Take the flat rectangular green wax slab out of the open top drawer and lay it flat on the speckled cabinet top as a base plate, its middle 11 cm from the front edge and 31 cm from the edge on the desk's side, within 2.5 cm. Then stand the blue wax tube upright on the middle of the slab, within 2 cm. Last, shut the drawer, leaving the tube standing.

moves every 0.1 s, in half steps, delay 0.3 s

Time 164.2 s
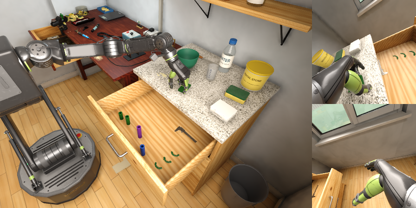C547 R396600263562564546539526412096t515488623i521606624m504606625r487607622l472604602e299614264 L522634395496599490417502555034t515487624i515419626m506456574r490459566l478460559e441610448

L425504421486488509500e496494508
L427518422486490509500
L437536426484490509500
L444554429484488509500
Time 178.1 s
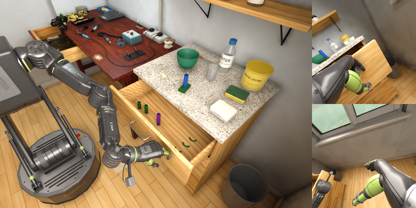C547 R396600263562563546539526412096t515488623i521606624m504606625r487607622l472604602e299614264 L508668325543590508419542460025t515482625i515427625m507457574r490460566l479461559e436633383

L566496563
L554496552
L545494543i499494500
L534494533
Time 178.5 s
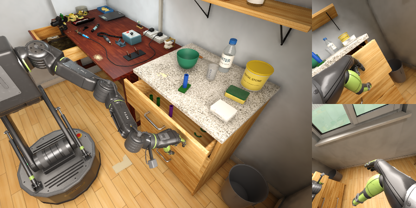C547 R396600263562564546539526412096t515488623i521606624m504606625r487607622l472604602e299614264 L525668339543590508419542460026t515482625i515425625m507457574r490460566l479461559e440631391

L525494526
L516494518
L511496513i500496500
L505496509
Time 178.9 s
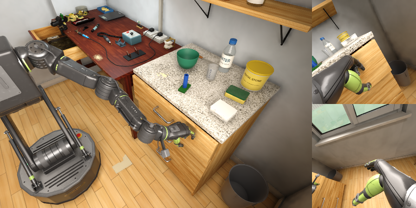C547 R396600263562564546539526412096t515488623i521606624m504606625r487607622l472604602e299614264 L535668348543590508419542460027t515482625i514423625m507457574r490460566l479461559e442629392

L502496506
hold
Li500497500
L501496504
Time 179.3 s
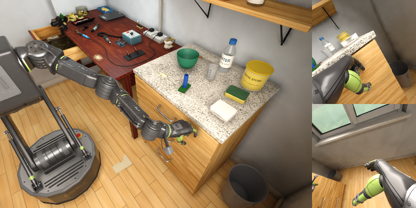C547 R396600263562564546539526412096t515488623i521606624m504606625r487607622l472604602e299614264 L537668350543590508419542460027t515482625i515423625m507457574r490460566l479461559e442628392

L504496507
L505496509
L507496510
L507496510
L507496508
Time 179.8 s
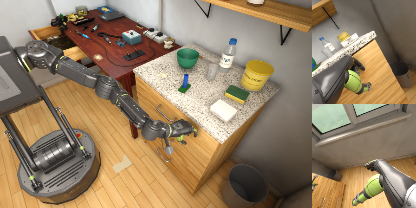C547 R396600263562564546539526412096t515488623i521606624m504606625r487607622l472604602e299614264 L538668350543590508419543460026t515482625i515425625m507457574r490460566l479461559e442628392

L507498510
L510498512
L498498501500500500500i500492501
L496500501i499490501
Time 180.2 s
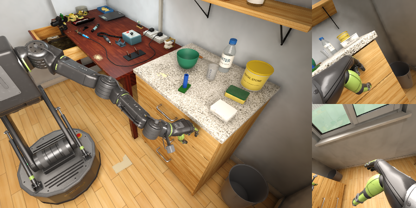C547 R396600263562563546539526412096t515488623i521606624m504606625r487607622l472604602e299614264 L539668351543590508419543460025t515482625i515427625m507457574r490460566l479461559e442628392

Li499491501
hold
Li500493500
hold
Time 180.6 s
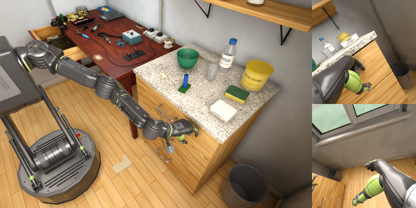C547 R396600263562564546539526412096t515488623i521606624m504606625r487607622l472604602e299614264 L539668351544590508419543460026t515482625i515425626m507457574r490460566l479461559e442628392

Lt500502499i500491499
L491498499t500511499i500480498
L482496489t500511500i499478498
L462488472500498500500i499480498
L444480455
L438472448i500502500
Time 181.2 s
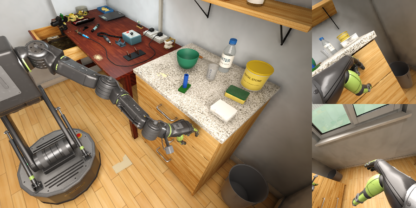C547 R396600263562564546539526412096t515488623i521606624m504606625r487607622l472604602e299614264 L538668350544590508419543460036t515488624i515417625m507457574r490460566l479461559e442628392

L444466455i500510502
R498498501 L458470467i500511502
L474480479
L487488492
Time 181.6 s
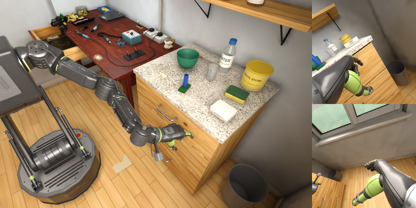C547 R396600263562564546539526412096t515488623i521606624m504606625r487607622l472604602e299614264 L527664341544590508419543459048t515494625i515404624m507457574r490460566l479461559e441631392

L495494497
hold
hold
hold
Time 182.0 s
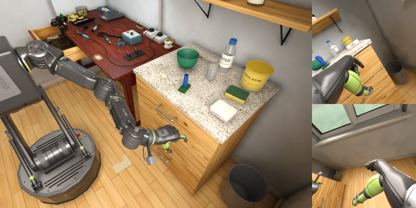C547 R396600263562564546539526412096t515488623i521606624m504606625r487607622l472604602e299614264 L522660337544590508419543459044t515494625i515413626m507457574r490460566l479461559e441631391

hold
hold
hold
hold
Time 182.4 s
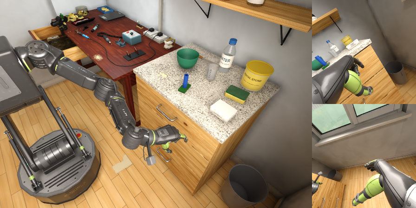C547 R396600263562564546539526412096t515488623i521606624m504606625r487607622l472604602e299614264 L522660337544590508419543459044t515494625i515413626m507457574r490460566l479461559e441631391

hold
hold
hold
hold
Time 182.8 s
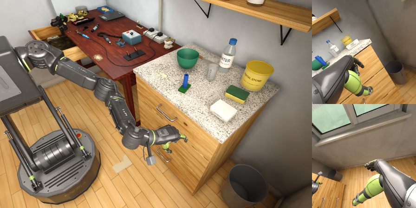C547 R396600263562564546539526412096t515488623i521606624m504606625r487607622l472604602e299614264 L522660337544590508419543459044t515494625i515413626m507457574r490460566l479461559e441631390

done
